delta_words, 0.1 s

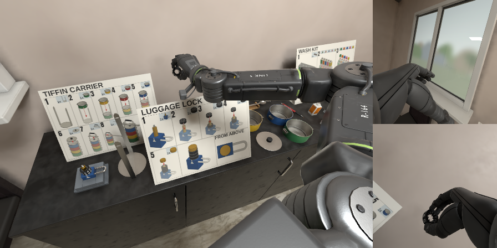R -31 305 553, -36 67 65, -33 -74 58, 25, tips 13 20 104, 20 58 105, 5 58 105, -8 36 47, -18 35 43. L -456 -4 -26, -9 46 88, 94 34 -8, 81, tips 13 10 103, 18 -89 104, 3 -89 105, -11 -90 102, -24 -88 86. Base. Head -32 46. Camera 635, 0 72 69, 100 0 0

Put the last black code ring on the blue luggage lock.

R left 1 tipaway 0 close 14t500512497i499493498m500494498r500500500l501499501 L left 1 B508561483 E500500
